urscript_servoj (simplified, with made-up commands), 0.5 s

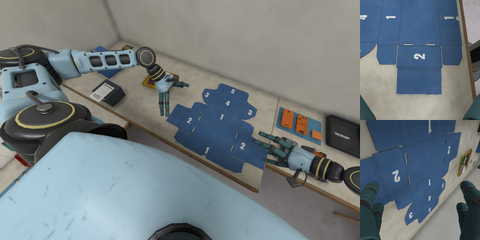R joints 71 94 -98 129 116 -34 -71, 369 -206 130, 25 69 -68, 6 69 72, 112, tips 19 -66 131, 19 66 131, -19 66 131, -19 -66 131. L joints 64 78 -79 117 110 -60 28, 397 204 137, 0 -58 -82, -100 0 0, 112, tips 19 95 113, 19 -93 114, -19 -93 114, -19 93 114. Torso joints 721. Base. Head 29 63. Camera 108 30 601, 40 22 -89, 48 -88 0
right: servoj([1.2333, 1.6371, -1.7140, 2.2583, 2.0245, -0.5849, -1.2404])
right: rq_move(0)
right: set_thumb([0.019, -0.066, 0.131])
right: set_index([0.019, 0.066, 0.131])
right: set_middle([-0.019, 0.066, 0.131])
right: set_ring([-0.019, -0.066, 0.131])
left: servoj([1.1175, 1.3664, -1.3770, 2.0439, 1.9165, -1.0389, 0.4882])
left: rq_move(0)
left: set_thumb([0.019, 0.095, 0.113])
left: set_index([0.019, -0.093, 0.114])
left: set_middle([-0.019, -0.093, 0.114])
left: set_ring([-0.019, 0.093, 0.114])
set_torso([0.721])
set_base([0.000, 0.000, 0.0000])
set_head([0.4992, 1.0980])

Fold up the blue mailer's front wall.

right: servoj([0.9190, 1.7063, -1.4823, 2.2796, 2.2847, -0.7812, -1.5663])
left: servoj([1.1119, 1.3664, -1.3679, 2.0446, 1.9154, -1.0423, 0.4909])
left: set_index([0.019, -0.095, 0.112])
left: set_middle([-0.019, -0.095, 0.112])
left: set_ring([-0.019, 0.095, 0.112])
set_torso([0.719])
set_base([0.000, 0.000, -0.0001])
